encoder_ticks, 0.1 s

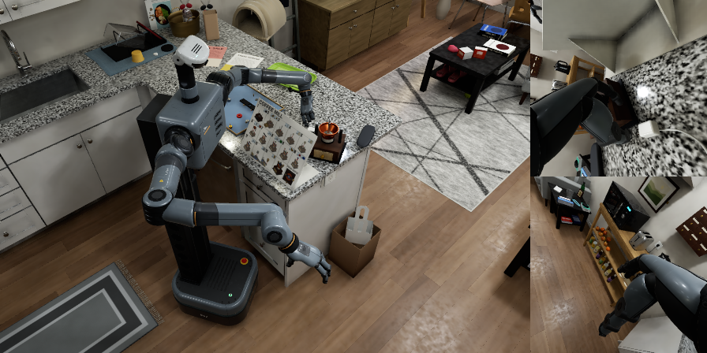R joints 52 93 -52 98 86 -51 20, 627 -446 357, 0 0 -100, 100 7 0, 96, tips 16 -13 122, 29 106 123, 6 107 124, -18 107 121. L joints -12 66 10 74 106 -75 -120, 396 607 107, 34 13 -93, -13 99 9, 33, tips 17 -13 123, 27 -80 124, 6 -44 75, -13 -40 66. Torso joints 884. Base. Camera 739 -1152 1494, -23 66 -71, 95 30 -2
2637,3102,1455,3161,3025,1470,2271,96,16,-13,122,29,106,123,6,107,124,-18,107,121,1909,2802,2165,2894,3251,1190,681,33,17,-13,123,27,-80,124,6,-44,75,-13,-40,66,884,0,0,2048

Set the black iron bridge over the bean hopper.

2636,3103,1456,3161,3026,1471,2270,96,17,-12,122,29,107,123,6,107,124,-18,107,121,1975,2773,2137,2791,3234,1174,582,34,17,-12,123,27,-81,124,6,-44,75,-13,-40,67,884,0,0,2048
